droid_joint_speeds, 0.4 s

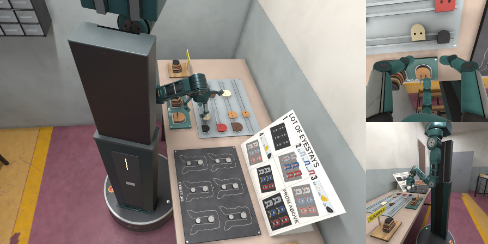R joints 91 -6 133 41 -109 126, 143 -250 97, -1 1 -100, -96 28 1, 62, tips 0 -39 153, 34 19 152, -34 20 152. Torso joints 776. Base. Camera -618 -240 979, 60 4 -80, 19 -98 10

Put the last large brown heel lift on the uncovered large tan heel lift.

[-0.06, 0.56, -0.88, -0.08, 0.28, -0.17, 0.58, 0.000, 0.000, 0.000, 0.000, 0.000, 0.000, 0.000, 0.000, 0.000, 0.000, 0.000, 0.000, 0.000]
